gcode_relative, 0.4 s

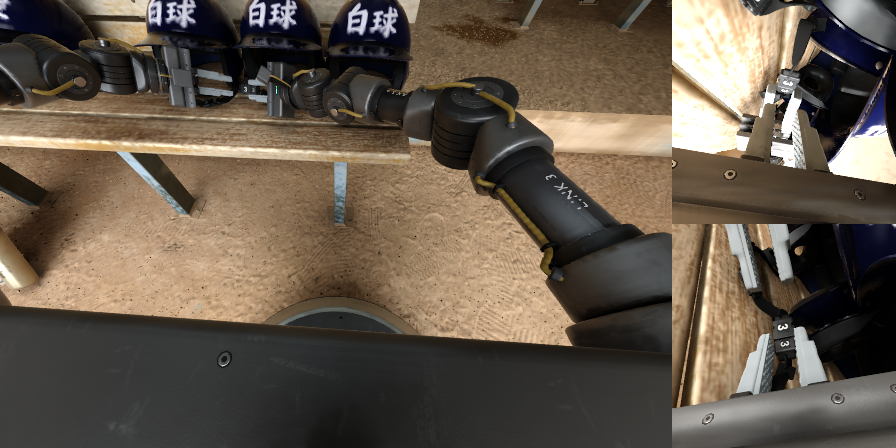R 711 252 44, 46 85 -25, 58 -7 81, 22. L 682 306 69, 49 -78 -40, 57 -6 82, 19. Head 4 59. Camera 118 5 394, 51 3 -86, 7 -100 0

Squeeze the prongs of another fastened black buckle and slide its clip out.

T1 G91 G1 X0.1 Y0.1 Z0.2 A-0.1 B-0.2 C0.1 S0.0
T2 G91 G1 X23.1 Y-11.8 Z-18.1
